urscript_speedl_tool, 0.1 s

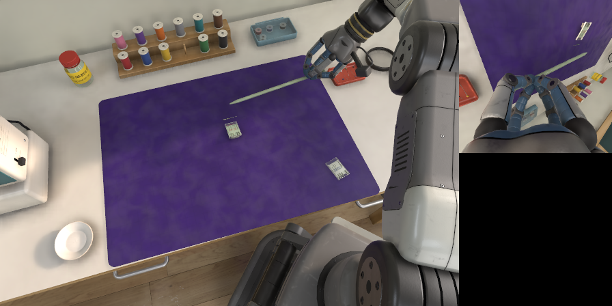R 177 539 501, -56 83 -8, -75 -46 48, 1, tips 0 -9 121, 3 0 122, 0 6 123, -9 0 122. Camera 617, -3 88 47, 100 4 0

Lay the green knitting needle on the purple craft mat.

speedl(in_tool([0.080, 0.136, 0.086, -0.36, -0.06, 0.43]), a=5)
rq_move(255)
set_thumb([0.000, 0.000, 0.000])
set_index([0.000, 0.000, 0.000])
set_middle([0.000, 0.000, 0.000])
set_ring([0.000, 0.000, 0.000])
